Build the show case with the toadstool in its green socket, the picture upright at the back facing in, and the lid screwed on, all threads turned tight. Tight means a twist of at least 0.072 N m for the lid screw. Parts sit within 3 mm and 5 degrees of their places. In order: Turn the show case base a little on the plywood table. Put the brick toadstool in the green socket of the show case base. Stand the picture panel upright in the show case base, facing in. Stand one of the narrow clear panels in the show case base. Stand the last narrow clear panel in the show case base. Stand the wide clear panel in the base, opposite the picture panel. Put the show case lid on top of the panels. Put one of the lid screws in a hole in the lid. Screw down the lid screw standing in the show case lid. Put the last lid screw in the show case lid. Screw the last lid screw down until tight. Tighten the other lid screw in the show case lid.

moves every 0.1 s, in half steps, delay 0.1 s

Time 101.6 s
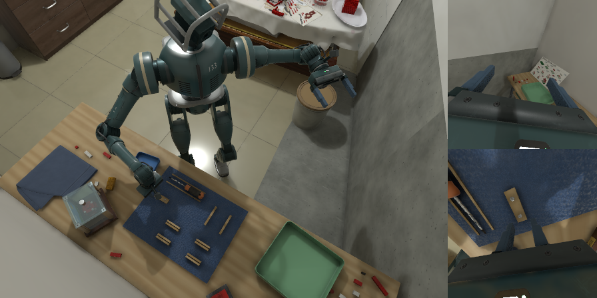C562 R420820357500600501436501423026e370774412 L601700398538514409408499462110e598742502

R510522498
R503520500
R501518499
hold
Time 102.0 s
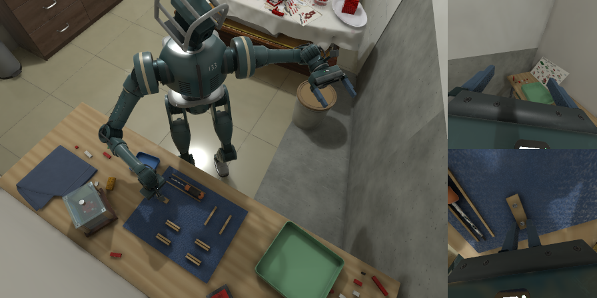C562 R421825356500600501437501422018e371776412 L601700398538514409408499462110e598742502

R500504500
hold
hold
R500498500500500500482
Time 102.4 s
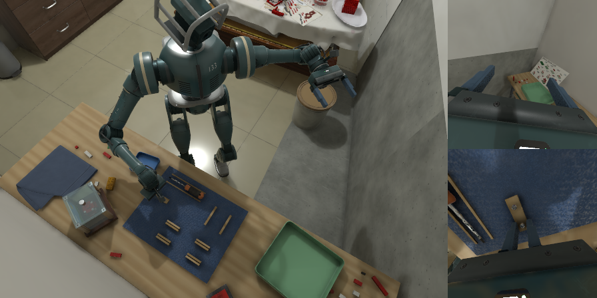C562 R421826356500600501437501422018e371776412 L601700398538514409408499462110e598742502

hold
hold
R500500500
hold
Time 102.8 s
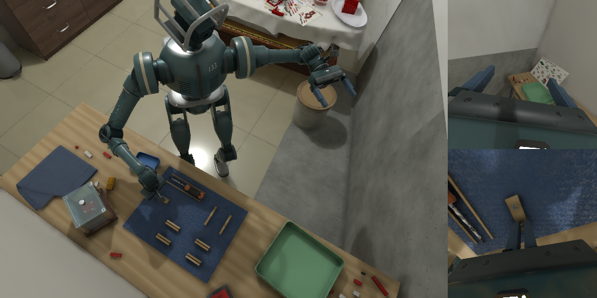C562 R421825356500600501437501422008e371776412 L601700398538514409408499462110e598742502

hold
R500492500
R500480500
R500464500
R499452499
R490436496500498500500
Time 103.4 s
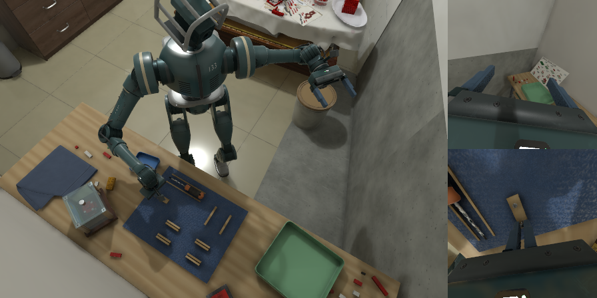C562 R421820356500600500437500422008e370774411 L601700398538514409408499462110e598742502

R480428490e478458483
R465434482500496500500e469446483
R446442473500494500500e465442488
R430450465500492500500e467448495
